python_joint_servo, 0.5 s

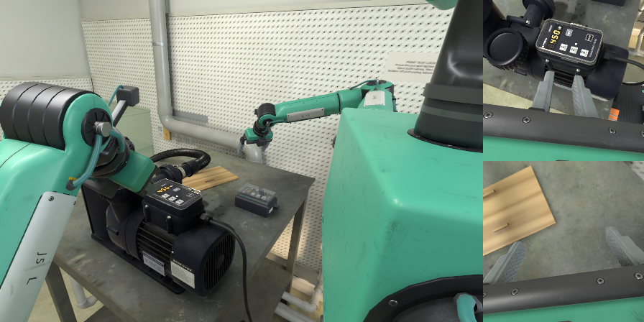R joints 52 108 -65 115 -115 62 69, 425 -685 170, 34 -40 -85, -75 -66 1, 110. L joints 59 16 -38 122 -106 97 -13, 473 -33 316, 15 -67 -73, -97 4 -23, 25. Torso joints 720. Base. Camera 197 288 534, 25 -89 -39, -96 -29 5
right.servo_j([0.910, 1.877, -1.126, 2.003, -2.015, 1.075, 1.212])
right.gripper.move(0.110)
left.servo_j([1.038, 0.277, -0.656, 2.136, -1.848, 1.692, -0.222])
left.gripper.move(0.025)
torso.move(0.720)
base.move(0.000, 0.000, 0.000)

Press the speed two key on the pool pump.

right.servo_j([0.910, 1.878, -1.127, 2.003, -2.014, 1.075, 1.212])
left.servo_j([1.161, 0.318, -0.643, 2.143, -1.727, 1.702, -0.145])
left.gripper.move(0.110)
